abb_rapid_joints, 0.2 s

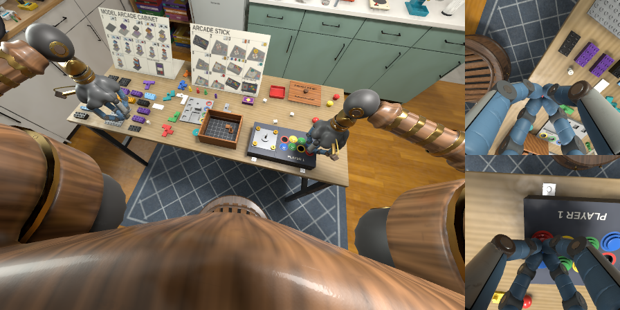R joints 79 79 -103 138 74 -90 20, 437 -321 891, 0 0 -100, 77 64 0, 7, tips 0 -14 178, 11 0 178, 0 13 177, -12 0 178. L joints 95 88 -89 126 89 -92 -79, 454 519 988, 0 0 -100, 35 94 0, 5, tips 0 12 178, 13 0 177, 0 -12 178, -11 0 178. Torso joints 295. Base. Camera 84 16 1520, 41 4 -91, 11 -99 1
T_ROB_R: MoveAbsJ [79.5,79.2,-102.6,138.0,73.9,-89.8,20.2], vmax, fine, tool0;
T_ROB_R: g_MoveTo 7.2;
T_ROB_R: Set_thumb [0.0,-13.7,178.1];
T_ROB_R: Set_index [11.4,-0.3,177.6];
T_ROB_R: Set_middle [0.1,13.1,177.4];
T_ROB_R: Set_ring [-11.9,-0.2,177.5];
T_ROB_L: MoveAbsJ [94.9,87.9,-89.3,126.0,88.7,-92.0,-79.4], vmax, fine, tool0;
T_ROB_L: g_MoveTo 4.6;
T_ROB_L: Set_thumb [0.0,12.4,178.4];
T_ROB_L: Set_index [12.6,0.1,177.3];
T_ROB_L: Set_middle [0.4,-11.8,177.9];
T_ROB_L: Set_ring [-11.2,0.2,177.8];
Set_torso [295.3];
Set_base [0.0,0.0,0.0];

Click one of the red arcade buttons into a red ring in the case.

T_ROB_R: MoveAbsJ [79.5,78.9,-103.1,137.8,73.4,-89.6,20.1], vmax, fine, tool0;
T_ROB_R: g_MoveTo 5.9;
T_ROB_R: Set_thumb [0.0,-13.7,179.1];
T_ROB_R: Set_index [13.4,-0.3,178.6];
T_ROB_R: Set_middle [0.1,14.1,178.4];
T_ROB_R: Set_ring [-13.8,-0.2,178.5];
T_ROB_L: g_MoveTo 0.0;
T_ROB_L: Set_thumb [0.0,10.2,176.9];
T_ROB_L: Set_index [10.3,0.1,176.9];
T_ROB_L: Set_middle [0.5,-8.9,176.5];
T_ROB_L: Set_ring [-8.3,0.3,176.3];
Set_base [0.1,0.0,0.0];
